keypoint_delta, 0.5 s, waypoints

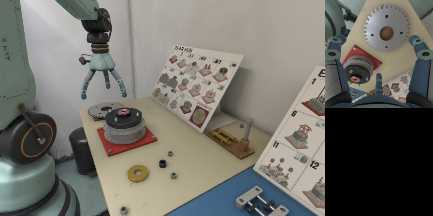R -220 231 641, 0 100 -2, 76 1 65, 142, tips 0 -85 144, 69 40 146, -69 40 146. Base. Camera 345, 0 42 91, 100 -1 0

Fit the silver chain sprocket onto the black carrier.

R479549531489501515506500493t500495498i509505496m492505496
